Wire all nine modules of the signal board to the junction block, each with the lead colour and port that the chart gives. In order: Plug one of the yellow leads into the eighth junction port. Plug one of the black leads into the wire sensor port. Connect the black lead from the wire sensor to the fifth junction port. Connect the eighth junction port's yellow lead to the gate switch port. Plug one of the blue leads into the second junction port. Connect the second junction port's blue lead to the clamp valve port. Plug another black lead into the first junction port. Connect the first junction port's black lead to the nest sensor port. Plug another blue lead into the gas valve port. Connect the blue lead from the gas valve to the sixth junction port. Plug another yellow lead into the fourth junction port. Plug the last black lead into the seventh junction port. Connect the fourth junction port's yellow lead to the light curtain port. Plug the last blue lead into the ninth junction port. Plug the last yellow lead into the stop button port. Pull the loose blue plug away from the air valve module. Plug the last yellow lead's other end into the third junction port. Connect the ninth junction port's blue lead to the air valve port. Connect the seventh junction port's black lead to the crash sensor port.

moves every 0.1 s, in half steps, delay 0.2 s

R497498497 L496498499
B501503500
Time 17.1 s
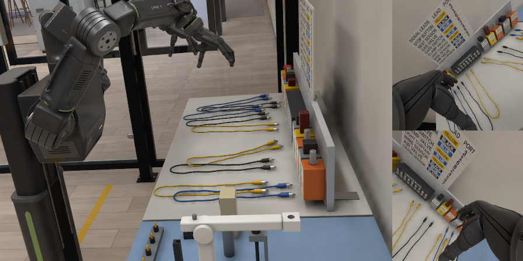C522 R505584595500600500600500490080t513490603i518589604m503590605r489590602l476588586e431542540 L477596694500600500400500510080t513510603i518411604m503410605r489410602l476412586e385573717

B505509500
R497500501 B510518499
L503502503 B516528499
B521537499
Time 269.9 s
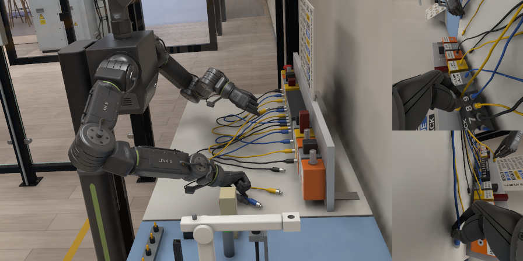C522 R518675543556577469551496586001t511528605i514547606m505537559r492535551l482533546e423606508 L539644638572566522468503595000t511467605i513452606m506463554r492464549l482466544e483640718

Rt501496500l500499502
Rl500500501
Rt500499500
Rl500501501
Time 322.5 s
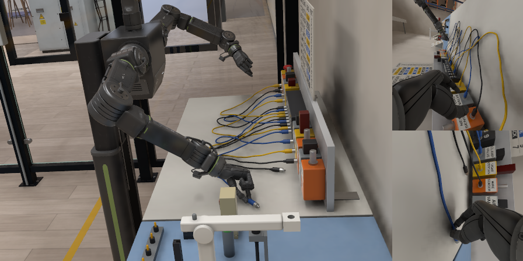C522 R519675546534576445587497549000t512530605i515544606m505537554r492534550l483533545e432591542 L549642764563577490512503599019t513482605i513438606m505464562r492466556l482468550e460574798

Rm500501499r499501499l500501499e476526505
Re471534507
Re463542510
Re461552515
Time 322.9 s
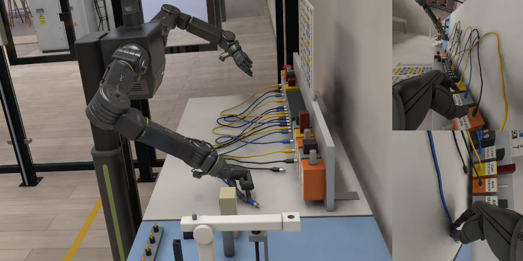C522 R520675546533577445587497549000t512530605i515544606m505538553r492534549l482534544e429594542 L549642764564577490512503599019t513482605i513438606m505464562r492466556l482468550e461574798

Rr500501499l500501499e460558519
Re460562523
Re461564527
Re463566530
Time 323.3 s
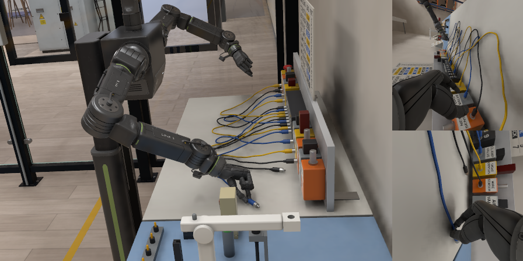C522 R519675546533577445587497549000t512530605i515544606m505538553r491535548l482535543e424601544 L548642764563577490512503599019t513482605i513438606m505464562r492466556l482468550e461574798

Re466568534
Re468572538
Re471574544
Re474580549
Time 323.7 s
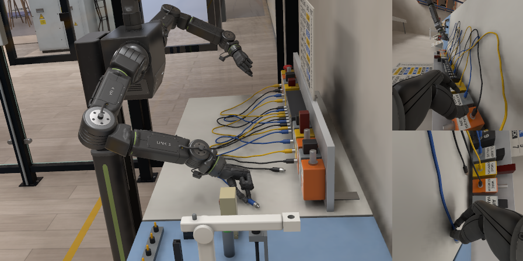C522 R519675545533577445587497549000t512530605i515544606m505538553r491535547l482535543e418611548 L549642764563577490512503599019t513482605i513438606m505464562r492466556l482468550e461574798

R498500498e480578553
R505486505e491558541
R512470513e502530520
R520458520500492500500e511496495
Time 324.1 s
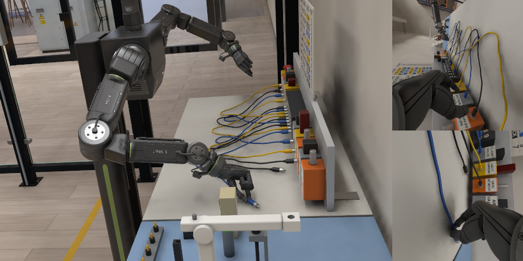C522 R519675545533577445587497549000t512530605i515544606m505538553r491535547l482535543e413623556 L549642764563577490512503599019t513482605i513438606m505464562r492466556l482468550e461574798

R523460524500484500500t502511497i501488496r500501500e519470474
R527464525500470498500t501507498i500492497m500499501
R529474525500462500500r500500501l500499501
R531478525500454500500t502509498i501490497m500499502
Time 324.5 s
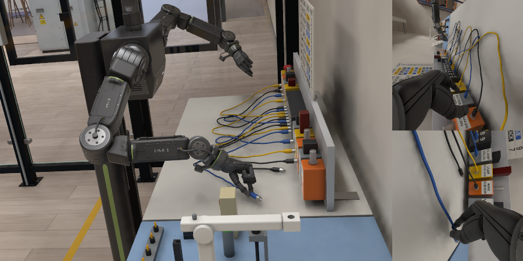C522 R522670548535577446586498552000t512530605i515544606m505538553r491536547l482535543e414625557 L549642764563577490512503599019t513482605i513438606m505464562r492466556l482468550e461574798

R533480526502452500500t502510497i502489496
R533480524502452500500t502512496i502487495m501500500e578370447
R530480517500456500500t502514496i502487495r500501499e567406466
R531480508500456500500t503517495i503486494m500501499l500501499
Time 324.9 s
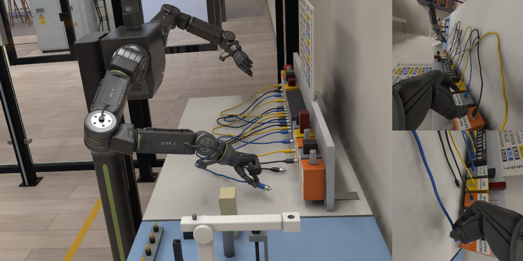C522 R528666553546577456571498570000t511529605i514544606m505537554r492535548l481534543e422610547 L549642764563577490512503599019t513482605i513438606m505464562r492466556l482468550e461574798

R531482508500456500500t503519494i503485494
R534484512502452498500t503518495i503487495m500500499
R534488514502450498500t503520494i503486494m500500499
R531492508502450498500i503485493
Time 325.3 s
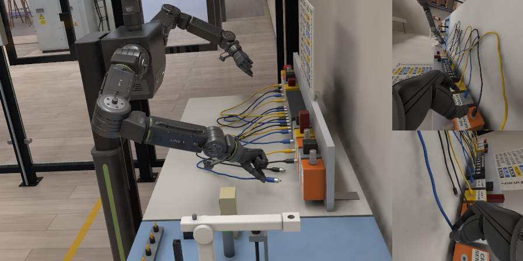C522 R534664555555577468552499585000t511528605i514541605m505538553r492536547l481535543e430601543 L549642764563577490512503599019t513482605i513438606m505464562r492466556l482468550e461574798

R531494506502454498500t503520493
R527496505502460500500
R521498504500470500500
R514498502500480500500
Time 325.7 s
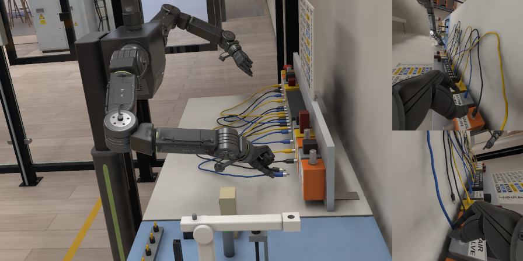C522 R539662558562577485527497596000t511530605i514543606m505538553r492536547l481535543e436614548 L549642764563577490512503599019t513482605i513438606m505464562r492466556l482468550e461574798

Rt503514496i503486495
Rt503511497i502490496m500500501
R498498500498498500500r500499501l501499501
Rm500499502
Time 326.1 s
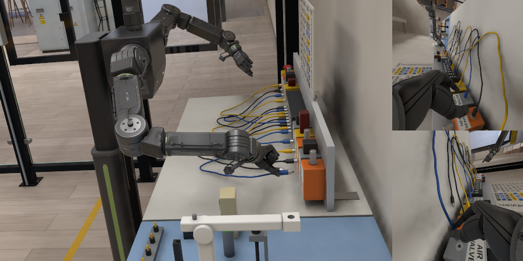C522 R543662558564577494513497599000t511530605i514544606m505538553r492536547l481535543e442618550 L549642764563577490512503599019t513482605i513438606m505464562r492466556l482468550e460574798

Rt502511497r500499502l501499502
hold
hold
hold
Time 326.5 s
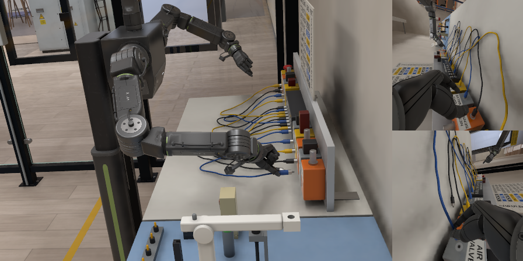C522 R543662559564577494512497599000t511530605i515544606m505537554r492535548l482534544e442618550 L549642764563577490512503599019t513482605i513438606m505464562r492466556l482468550e460574798

hold
R498498500
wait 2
R509496495500504498500
R519496490502506498500
R525496489502506498500
R521498493
R514498498
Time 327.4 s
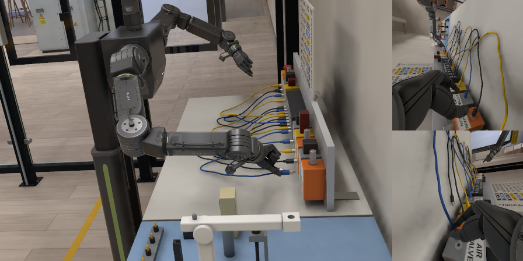C522 R544661558564577493513497599000t511530605i515544606m505537555r492535549l482534545e443619550 L549642764563577490512503599019t513482605i513438606m505464562r492466556l482468550e461574798

hold
Rt502511497i501488496m500500501
Rt502513496i501487495
R502500500t502514495i502486494m500501499r500501499l500501499
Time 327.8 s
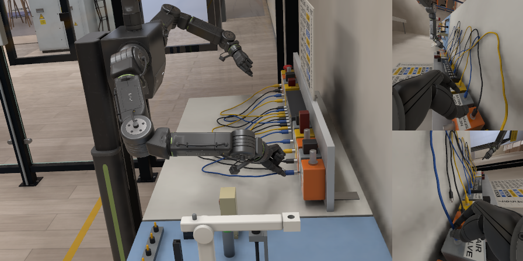C522 R547661557564576493515497599000t511530605i515544606m505537555r492535549l482534545e446620551 L549642764563577490512503599019t513482605i513438606m505464562r492466556l482468550e461574798

Rt503516495i503485494r500501498
R502500502498508500500t503518494i503483493
R505500505498522500500t502519493i502482492m500500499l500500499
R507500511500536500500m500500499
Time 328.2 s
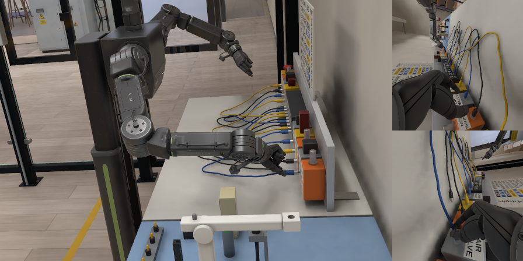C522 R547661557564576493515497599000t512530605i515544606m505538554r492536548l482535544e446620551 L549642764564577490512503599019t513482605i513438606m505464562r492466556l482468550e461574798

R510500515500542500500e478480486
R512500515500544498500
R513498511500544498500
R517498506500538498500
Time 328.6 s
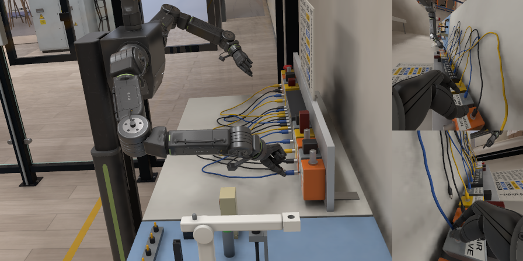C522 R548662558561577483530498595000t512529606i515543605m505538553r492536547l482535543e443618550 L548642764564577490512503599019t513482605i513438606m505464562r492466556l482468550e461574798

R524496501502524498500
R528498499
R528498495
R519500494500492498500
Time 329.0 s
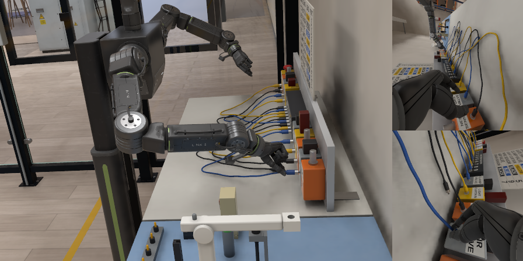C522 R549662559556577470550498587000t511528606i516541605m505538553r492536547l482535543e442615549 L548642764564577490512503599019t513482605i513438606m505464562r492466556l482468550e461574798

R511498493500478498500
R505498491500464498500
R499498490500454498500
R495498491500450496500
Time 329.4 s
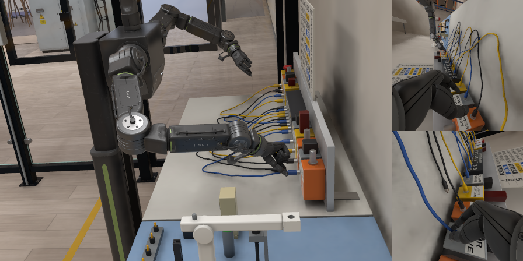C522 R550662559557577472547497588000t511526606i516539604m505538553r492536547l482535543e444617549 L548642764564576490512503599019t513482605i513438606m505464562r492466556l482468550e461574798

R493498493500450496500
R493498495500458498500
hold
R498498498500486500500
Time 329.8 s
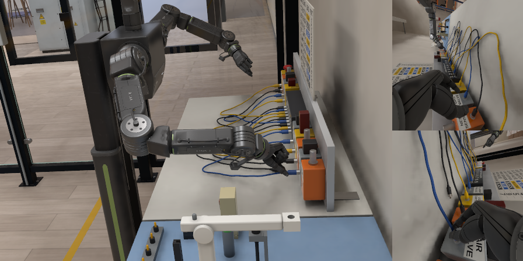C522 R549662558563577487523498597000t512528606i516541605m505538553r492536547l482535543e446619551 L548642764564577490512503599019t513482605i513438606m505464562r492466556l482468550e461574798

hold
hold
hold
R496498502t502520494
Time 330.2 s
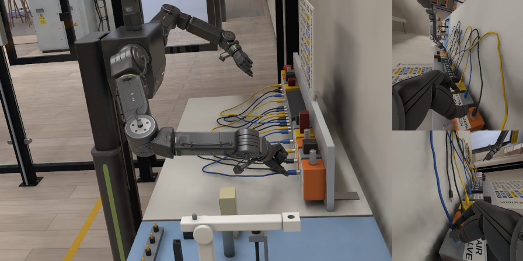C522 R549662558564577494512497599000t512529606i515542605m505538553r492536547l482535543e449620552 L549642764563577490512503599019t513482605i513438606m505464562r492466556l482468550e461574798

R492498503t502514496i501490496m500499502r500499501l500500501
R488496501t501503498i499503499m500500505r500499504l501499504
R482490504t501495498i498513500m500499508r500498507l500499504
R473474511t501493499i497514500m500500507r500499504l501498505
R465458524500502500500t501492499i497512499
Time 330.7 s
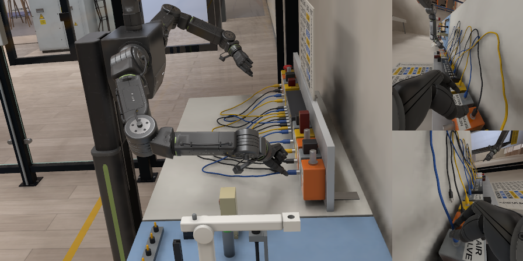C522 R549662558564576495512497599000t512529606i516544606m505537555r492535549l482535544e448620551 L549642764563577490512503599019t513482605i513438606m505464562r492466556l482468550e460574798

R468460556500508500500t500496500i498504500r500500502e457460477
R474474590502514500500t500499500m500500501l500500501e461462480
R481488617502518500500l500500501
R485498629502520500500r500500501
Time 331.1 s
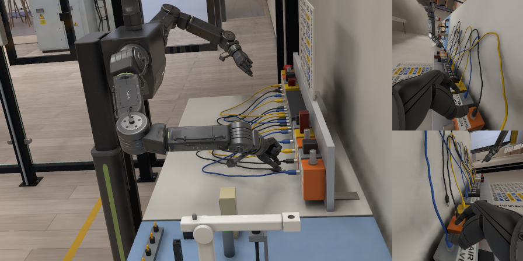C522 R544657562564576493513498599012t513522604i513557605m505537562r492534553l482533549e442615549 L548642764563577490512503599019t513482605i513438606m505464562r492466556l482468550e460574798

R486514624502520500500
R489530612502518498500
R493542579
R499544546
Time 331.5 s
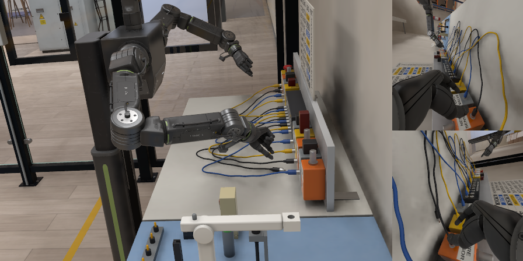C522 R542656580562577486524498597012t513522604i512557605m506537562r492534555l482533550e439612547 L549642764563577490512503599019t513482605i513438606m505464562r492466556l482468550e461574798

R500534518
R499524506502500500500
hold
R498504500
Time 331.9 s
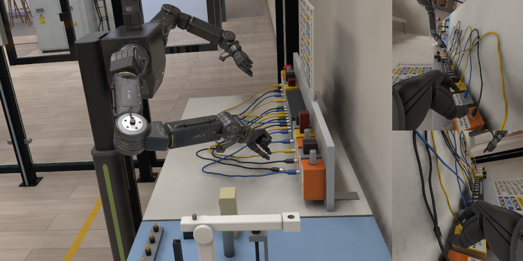C522 R541663590562576483529497596012t513522604i512557605m506537562r492534555l482533550e441617549 L549642764563577490512503599019t513482605i513438606m505464562r492466556l482468550e461574798

hold
hold
R500512500
R500526500
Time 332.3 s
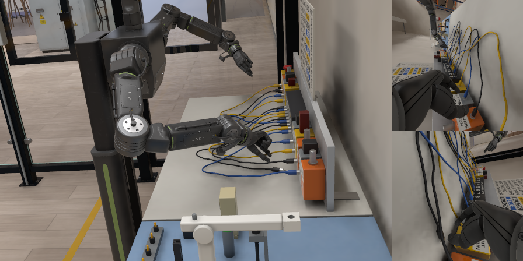C522 R541665591562577484529497596012t513522604i512557605m506537562r492534555l482533550e441618550 L549642764563577490512503599019t513482605i513438606m505464562r492466556l482468550e461574798

R502540500
R502542498
R500532500
hold
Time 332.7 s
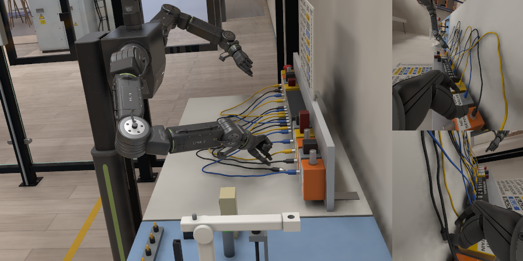C522 R542669591562577484529497596012t513522604i512557605m506537562r492534555l482533550e441620551 L549642764563577490512503599019t513482605i513438606m505464562r492466556l482468550e461574798

R498506500
Ri500499500
hold
hold
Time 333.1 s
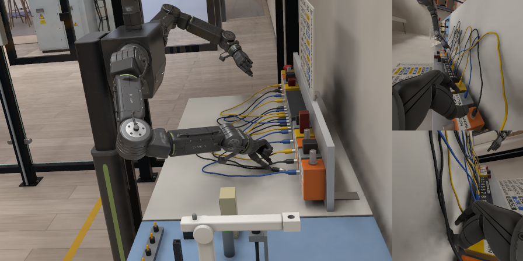C522 R542672591562577484529497596012t513522604i512556605m506537562r492534555l482533550e441622552 L549642764563577490512503599019t513482605i513438606m505464562r492466556l482468550e461574798

R498510498t500504500i501494500
R500520498
R498522498t500504500i501494500
Rt500504500i501494500
Rt500504500i501494500
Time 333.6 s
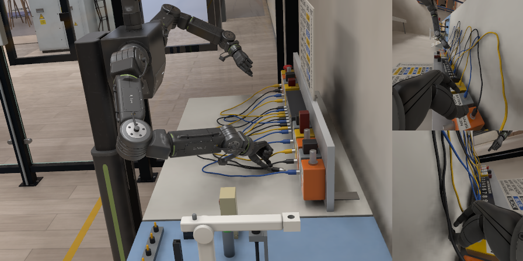C522 R542674591562577484529497596006t513525604i513551606m506537562r492534555l482533550e441623552 L549642764563577490512503599019t513482605i513438606m505464562r492466556l482468550e461574798

R498500500t500504500i500494499
Rt500504500i501493499
Rt500501500i500496499
Rt501506498i501492497m500500499
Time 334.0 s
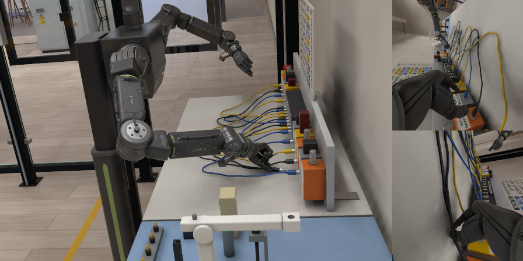C522 R542675591562577484529497596000t512529604i514546606m506537562r492534555l482533550e441623553 L549642764563577490512503599019t513482605i513438606m505464562r492466556l482468550e461574798

Rt501513496i502486495m500500497r500500497l500500498
Rt501511497i501491497l501500498
Rt501510498i501493498m500500497
Rm500500497r500500498l501500498
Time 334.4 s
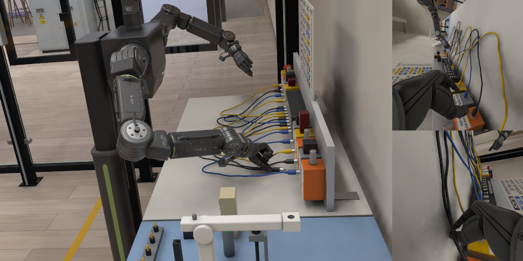C522 R542675591562577484529497596000t512528605i514542605m506537561r492534554l482533549e442623553 L549642764563577490512503599019t513482605i513438606m505464562r492466556l482468550e461574798

R498494498498500500500r500500498
R496474498498498500500m500500497r500500498l500500498
R494446499496496500500l500501499
R492418501494494501500r499501499l500501499
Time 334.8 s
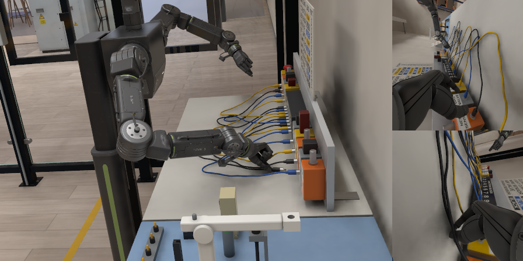C522 R542675591562577483529497596000t512528605i514543605m506537557r492534551l483533547e442623553 L549642764563577490512503599019t513482605i513438606m505464562r492466556l482468550e461574798

R491402491492494501500
R490406465490492501500t501510497i501492497l500501499
R488424433490490501500t501511497i502490497r500501499
R488452401490490503500t501513496i502489496m500500499r500501498l500501499
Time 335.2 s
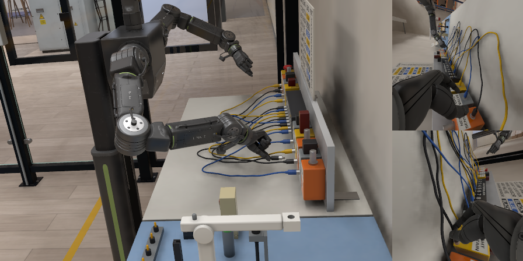C522 R541662590562576483526501597000t512528605i514543605m506537556r491535550l482534546e441617549 L549642764563577490512503599019t513482605i513438606m505464562r492466556l482468550e461574798

R490476378488490503500t501515495i502487495m500501498l500501498
R490492366488490503500r500501498
R490498362488488501500t501513496i502488495m500501498
R490498362488490501500t501510497i501491497
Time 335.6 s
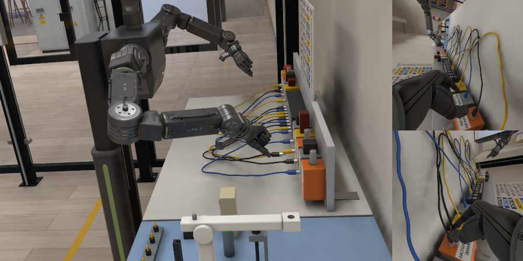C522 R539654574562576481521507598000t512529605i514543606m506538554r491536548l482535544e439606545 L549642764563577490512503599019t513482605i513438606m505464562r492466556l482468550e461574798

R490500364488490501500t501511497i501490496m500499500
R496512378488492501500t501512496i501488495
R502526399490492501500t502514496i503486495
R510538434t502515495i503485494
